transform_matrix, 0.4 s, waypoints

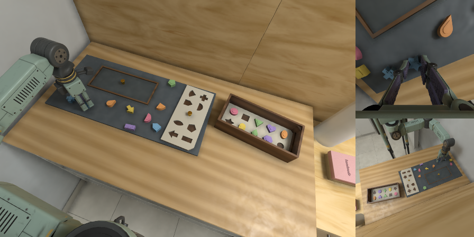R 604 382 36, 0 0 -100, -45 -89 0, 27. Base. Camera 321 -78 660, 48 12 -87, 33 -94 5
matrix: 0.892 -0.451 -0.001 0.604 -0.451 -0.892 -0.002 0.382 -0.001 0.002 -1.000 0.036; gripper: 0.027
base: 0.000 0.000 0.000

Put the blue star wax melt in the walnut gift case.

matrix: 0.892 -0.452 -0.001 0.606 -0.452 -0.892 -0.001 0.376 0.000 0.001 -1.000 0.058; gripper: 0.022
